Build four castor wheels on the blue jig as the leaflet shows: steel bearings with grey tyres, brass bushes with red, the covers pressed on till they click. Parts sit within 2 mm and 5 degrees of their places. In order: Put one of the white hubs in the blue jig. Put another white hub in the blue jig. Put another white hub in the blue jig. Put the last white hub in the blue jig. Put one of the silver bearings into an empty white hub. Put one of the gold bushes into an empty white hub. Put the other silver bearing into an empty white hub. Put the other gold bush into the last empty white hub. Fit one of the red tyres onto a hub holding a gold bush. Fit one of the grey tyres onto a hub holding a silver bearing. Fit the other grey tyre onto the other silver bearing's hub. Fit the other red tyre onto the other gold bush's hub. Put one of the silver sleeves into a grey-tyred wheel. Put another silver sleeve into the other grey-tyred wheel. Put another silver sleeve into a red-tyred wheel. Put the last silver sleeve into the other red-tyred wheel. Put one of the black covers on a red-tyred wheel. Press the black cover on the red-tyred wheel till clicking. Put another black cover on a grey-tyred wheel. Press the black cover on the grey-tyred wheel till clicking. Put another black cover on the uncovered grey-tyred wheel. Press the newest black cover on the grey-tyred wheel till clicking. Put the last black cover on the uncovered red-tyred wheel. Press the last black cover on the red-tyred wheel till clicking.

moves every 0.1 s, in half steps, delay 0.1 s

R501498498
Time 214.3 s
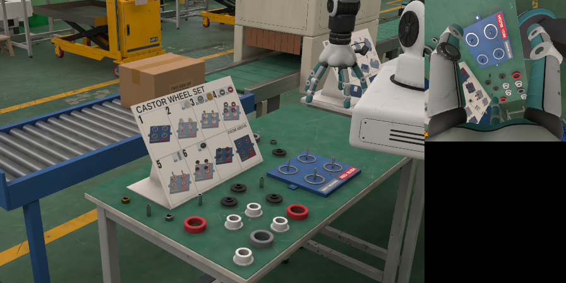C522 R588608610500600500456500410158t500410647i585472647m553573647r447573647l415472647e599466547

R490502490t500504500i496501500m498497500r502497500l504501500
R476510475t500507500i493502500m496494500r504494500l507502500
R459518458t500510500i491503500m494492500r506492500l509503500
R445526444t500510500i491503500m494492500r506492500l509503500
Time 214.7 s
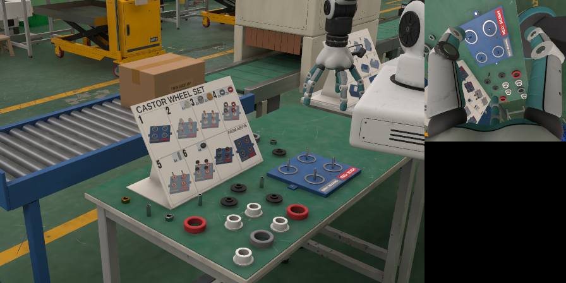C522 R585610607500600500456500410153t500416647i580474647m550568647r450568647l420474647e598465547

R437530438t500509500i490503500m494492500r506492500l510503500
R436532436t500506500i490504500m494491500r506491500l510504500
R437532435t500505500i490504500m494491500r506491500l510504500
R435532434t500505500i490504500m494491500r506491500l510504500
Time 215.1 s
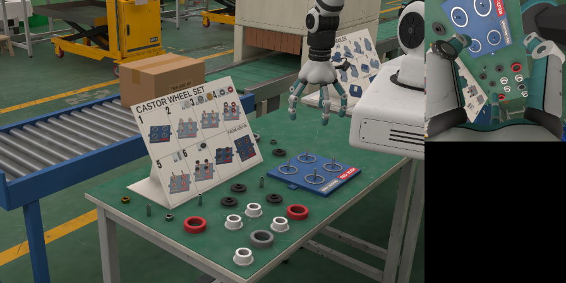C522 R570617593501600500456500410128t500426647i568478647m542558647r458558647l432478647e590466546

R437534435t500506500i490503500m494491500r507491500l510503500
R436534436t500507500i489503500m493491500r507491500l511503500
R436534436t500508500i489503500m493491500r507491500l511503500
R439536436t500509500i489503500m493491500r507491500l511503500
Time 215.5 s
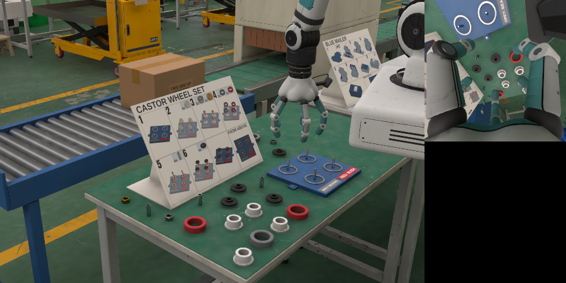C522 R556624579501600500456500410106t500434647i556482647m535547647r466547647l444482647e579468544

R439536436t500509500i489504500m493491500r507491500l511504500
R437536438t500509500i489504500m493491500r507491500l511504500
R439538439t500509500i495502500m497496500r503495500l505502500
R439540439t500510500i495501500m497496500r503496500l505501500
